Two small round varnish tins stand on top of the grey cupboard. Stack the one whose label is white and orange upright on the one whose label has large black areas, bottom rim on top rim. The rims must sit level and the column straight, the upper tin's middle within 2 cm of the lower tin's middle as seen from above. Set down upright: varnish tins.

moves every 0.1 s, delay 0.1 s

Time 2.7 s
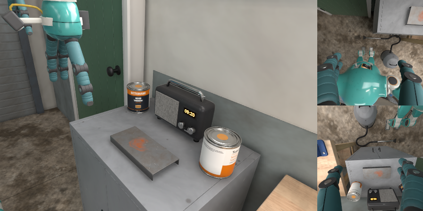C527 R460539345500600501434500575126t500425646i512574647m488574647e402513310 L392525430500600499566500425126t500575645i512426647m488426647e333502460

hold
R506503501503501496500
R514507503508502491500
R525511505511502487500
R535515507511502486500
R541517509511502486500e516524484
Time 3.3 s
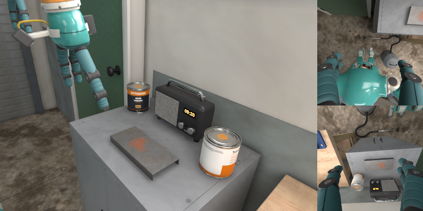C527 R469542347516598512436500577126t500425646i512574647m488574647e402516304 L392525430500600499566500425126t500575645i512426647m488426647e333502460

R544518511512502486500e520529484
R546518511512502486500e517525488
R546518510512503485500
R545518510511503485500
R545519510511502486500
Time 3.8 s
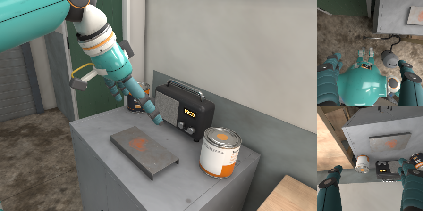C527 R494552353542585531440501580126t500425646i512574647m488574647e411529297 L392525430500600499566500425126t500575645i512426647m488426647e333502460

R546520511510502487500
R546520511509502489500
R545520512506501493500
R545521513
R542524513
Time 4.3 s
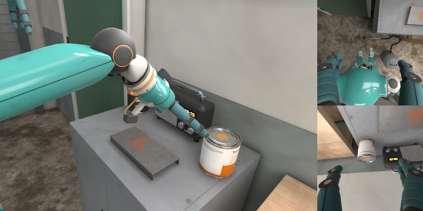C527 R520562359557571541442500581126t500425646i512574647m488574647e421540299 L391525430500600499566500425126t500575645i512426647m488426647e333502460

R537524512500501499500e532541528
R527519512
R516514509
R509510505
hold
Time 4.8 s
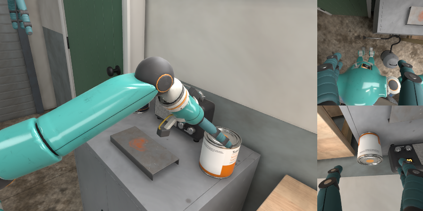C527 R535573365557571541442500581126t500425646i512574647m488574647e438560311 L392525430500600499566500425126t500575645i512426647m488426647e333502460

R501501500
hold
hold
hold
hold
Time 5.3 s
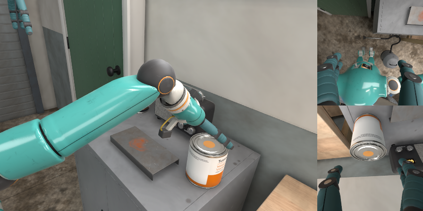C527 R536574365558571541442500582126t500425646i512574647m488574647e438560312 L392525430500600499566500425126t500575645i512426647m488426647e333502460

R499501499
R498508498
R498515498
R499523498
R501528499
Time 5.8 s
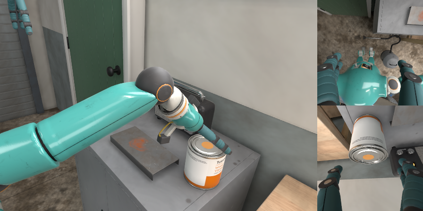C527 R535578364558571541442500582126t500425646i512574647m488574647e437560310 L392525430500600499566500425126t500575645i512426647m488426647e333502460

R504529502
R508527505
R510523507
R510517507
R507510506
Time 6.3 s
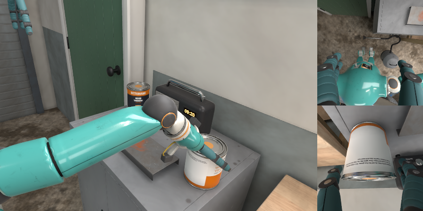C527 R538593366558571541442500582126t500425646i512574647m488574647e438565310 L392525430500600499566500425126t500575645i512426647m488426647e333502460

R505506504
hold
R501503502
hold
hold
R497503498t500501501
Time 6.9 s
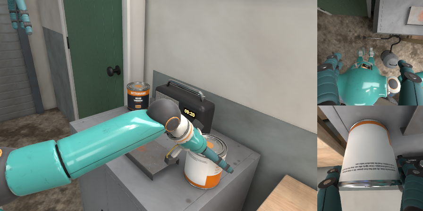C527 R540595367558570541443500582126t500424645i512574647m488574647e440568313 L392525430500600499566500425126t500575645i512426647m488426647e333502460

R495503496
R496501497t500502501
hold
Rt500501500
Rt500499500
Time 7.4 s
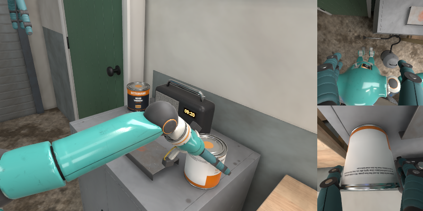C527 R539595366558571541442500582126t500426646i512574647m488574647e438567310 L392525430500600499566500425126t500575645i512426647m488426647e333502460

Rt500503499i500496500m500496500
Rt500504500i500495500m500495500
Ri500496500m500496500
Rt500504500i500496500m500496500
Ri500496500m500496500
Rt500503500i500496500m500496500
Rt500503499i500496499m500496499
Rt500503499i500496499m500496499
Rt500503500i500496500m500496500
Rt500503500i500495500m500495500
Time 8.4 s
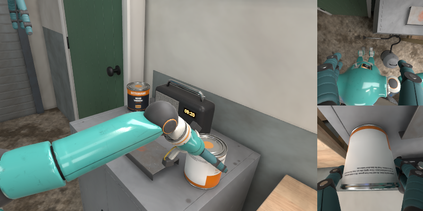C527 R539595366558571541442500582110t500435645i512562646m488562646e438567310 L392525430500600499566500425126t500575645i512426647m488426647e333502460

Rt500504500i500494500m500494500
Rt500504500i500499500m500495500
Rt500505501i500495501m500495501
Rt500520502i500484501m500485501
Rt500534501i500473501m500474501
Rt500537499i500470500m500471500
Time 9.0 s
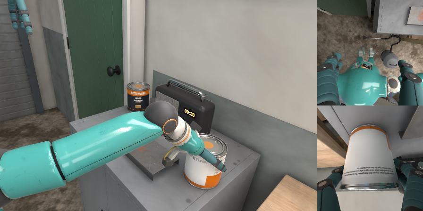C527 R539595366558571541442500582102t500439646i512558647m488557646e438567310 L392525430500600499566500425126t500575645i512426647m488426647e333502460

R500499499t500539497i500468499m500469499
R499492499
R497483499t500538497
R491471500
R483462501
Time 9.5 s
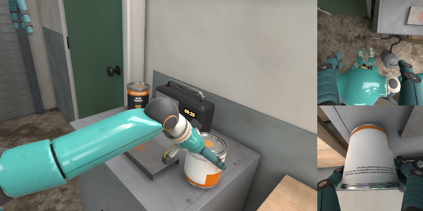C527 R538592366557571540442500582100t500440646i512557647m488557647e438566310 L392525430500600499566500425126t500575645i512426647m488426647e333502460

R472459505500499500500
R465461509500498500500
R461467515500497500500
R460472521501496500500
R461476526501495500500
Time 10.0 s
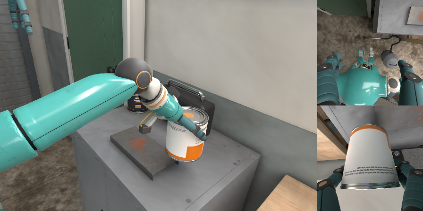C527 R521574372556571542440500580100t500440646i512557647m488557647e432554304 L392525430500600499566500425126t500575645i512426647m488426647e333502460

R462479529500495500500
R463481533500495500500
R466484535500496500500
R468486538500496500500
R469487540501495500500
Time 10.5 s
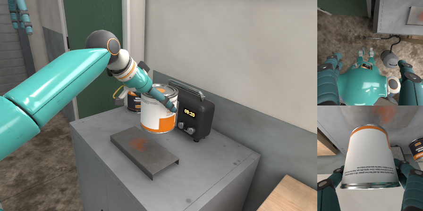C527 R502564390553571547433500575100t500440646i512557647m488557647e432553305 L392525430500600500566500425126t500575645i512426647m488426647e333502460

R472488541501495500500
R474490542500496500500
R475491545500496500500
R477491545500495500500
R480492546501495500500
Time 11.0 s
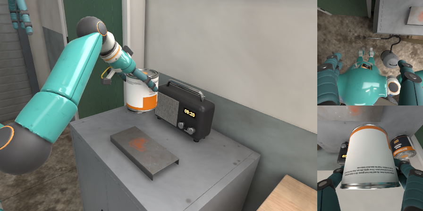C527 R488560415548571551427500569100t500440646i512557647m488557647e443561323 L392525430500600500566500425126t500575645i512426647m488426647e333502460

R482493548501496500500
R484494548500496499500
R487495549500495499500
R490496550501495500500
R492497550501496500500
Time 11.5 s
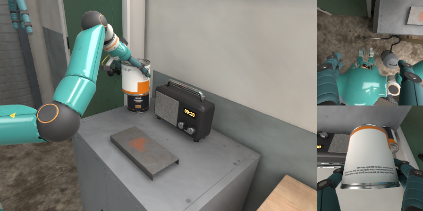C527 R481558442544571555422500562100t500440646i512557647m488557647e448562348 L392525430500600500566500425126t500575645i512426647m488426647e333502460

R496498548501496499500
R500499546501496499500
R504500539501496500500
R505502531500497500500
R505504520500498499500
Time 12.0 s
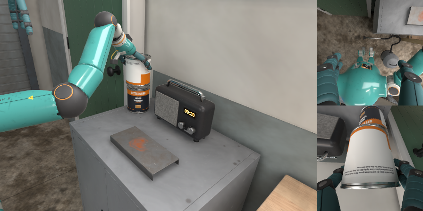C527 R482560467539571558417500556100t500440646i512557647m488557647e445561371 L392525430500600499566500425126t500575645i512426647m488426647e333502460

R503504511
R502501503
hold
hold
R499497499
hold
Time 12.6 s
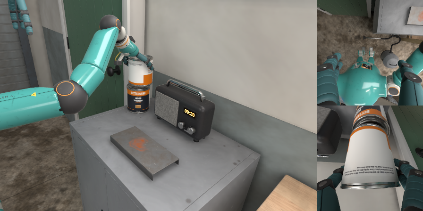C527 R483562472539571559417500555100t500440646i512557647m488557647e444561377 L392525430500600499566500425126t500575645i512426647m488426647e333502460

R498499498
R496500498
R495501498
R495501498
R495501497
R496500498
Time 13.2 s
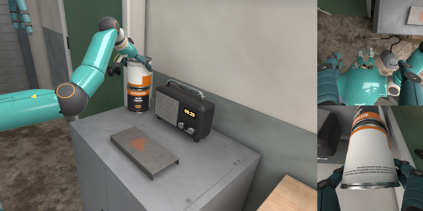C527 R482564472539571558417500555100t500440646i512557647m488557647e444562376 L392525430500600499566500425126t500575645i512426647m488426647e333502460

R498501499
R499501499
R499501499
R499500499
R499501499
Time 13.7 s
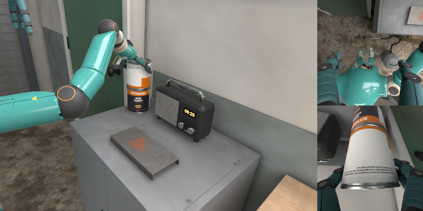C527 R481565471539571559417500555100t500440646i512557647m488557647e445563375 L392525430500600499566500425126t500575645i512426647m488426647e333502460

R499502499
R499504500
R499497499500500500500
hold
R500498500
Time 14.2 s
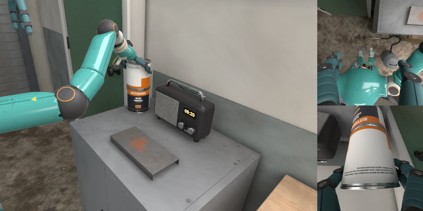C527 R481565471539571559417500555100t500440646i512557647m488557647e445564374 L392525430500600499566500425126t500575645i512426647m488426647e333502460

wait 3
R500500500t500525501i500479501m500479501
Rt500506501i500495501m500495501
R499500500t500499500i500501500m500501500
Rt500498500i500502500m500502500
Rt500497500i500503500m500503500
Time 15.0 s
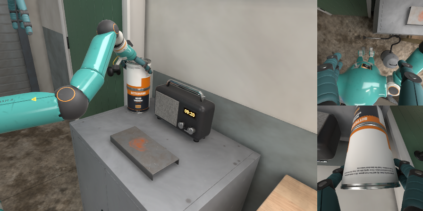C527 R481565471539570559417500555104t500438645i512559647m488558647e445564374 L392525430500600499566500425126t500575645i512426647m488426647e333502460

Rt500496500i500505500m500505500
R500500500t500488500i500513500m500513500
hold
Ri500508500m500508500
Rm500503500
hold
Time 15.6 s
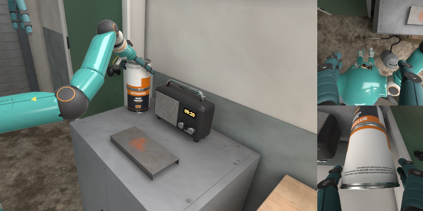C527 R481565471539570559417500555126t500425645i512573646m488573647e445564374 L392525430500600499566500425126t500575645i512426647m488426647e333502460

hold
R499499499
R497494495
R494488490
R490480484
R487475478
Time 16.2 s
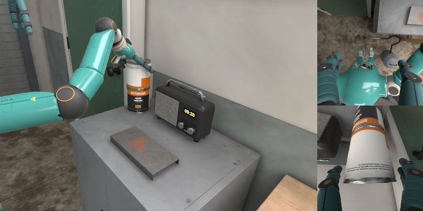C527 R479563469539570559417500555126t500424645i512574647m488574647e445563373 L392525430500600499566500425126t500575645i512426647m488426647e333502460

R484469474
R482466471
R483467472
R485471476
R488477481
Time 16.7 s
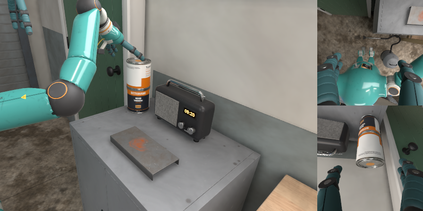C527 R470546455540570559417500555126t500424645i512574647m488574647e446555365 L392525430500600499566500425126t500575645i512426647m488426647e333502460

R492484486
R496493493
hold
hold
hold
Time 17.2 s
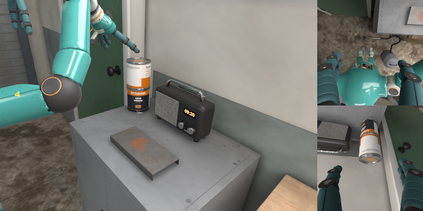C527 R466539449539570559417500555126t500424645i512574647m488574647e446552362 L392525430500600499566500425126t500575645i512426647m488426647e333502460

hold
hold
hold
hold
hold
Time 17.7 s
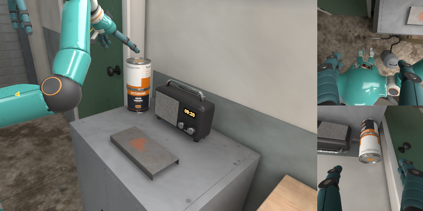C527 R466539449539570559417500555126t500424645i512574647m488574647e446552362 L392525430500600499566500425126t500575645i512426647m488426647e333502460

hold
hold
hold
hold
hold
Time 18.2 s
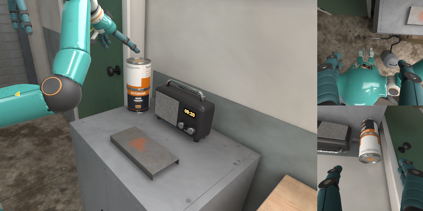C527 R466539449539570559417500555126t500424645i512574647m488574647e446552362 L392525430500600499566500425126t500575645i512426647m488426647e333502460

done
